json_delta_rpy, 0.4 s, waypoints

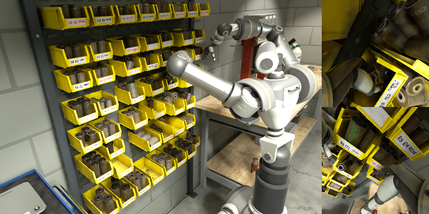R 546 -26 1334, 0 0 -100, 100 0 0, 81, tips 13 -10 103, 18 89 104, 3 90 105, -11 90 102, -24 88 86. L 659 209 1202, 18 28 -94, -98 -4 -20, 10, tips 13 -24 104, 13 -54 105, 6 -38 52, -8 -36 47, -18 -35 43. Camera -467 989 1619, 78 -50 -39, -56 -83 -5

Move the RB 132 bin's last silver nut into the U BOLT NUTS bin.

{"right": {"position": {"x": 0.0, "y": 0.1, "z": 0.1}}, "left": {"position": {"x": -7.4, "y": 2.4, "z": 20.0}, "rotation": {"roll": 1.7, "pitch": -8.5, "yaw": -5.4}, "grip": 0.00, "thumb": {"thumb_x": 0.9, "thumb_y": -11.2, "thumb_z": -3.3}, "index": {"index_x": 1.2, "index_y": 11.9, "index_z": -4.0}, "middle": {"middle_x": 0.0, "middle_y": 0.5, "middle_z": 0.3}, "ring": {"ring_x": -0.1, "ring_y": -0.2, "ring_z": 0.0}, "little": {"little_x": 0.3, "little_y": 0.0, "little_z": -0.1}}}
